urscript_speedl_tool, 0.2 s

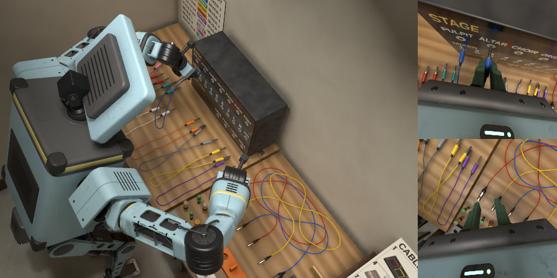R 150 1344 669, 7 93 37, 97 1 -23, 30. L 7 1299 1150, 48 82 30, 54 0 -84, 13. Base. Camera 1519, 4 84 54, 100 -5 0

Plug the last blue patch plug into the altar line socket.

speedl(in_tool([0.000, 0.000, 0.000, 0.00, 0.00, 0.00]), a=5) # right
rq_move(186) # right
speedl(in_tool([0.049, -0.001, 0.035, 0.02, 0.02, 0.02]), a=5) # left
rq_move(254) # left
set_base([0.000, 0.000, 0.00])
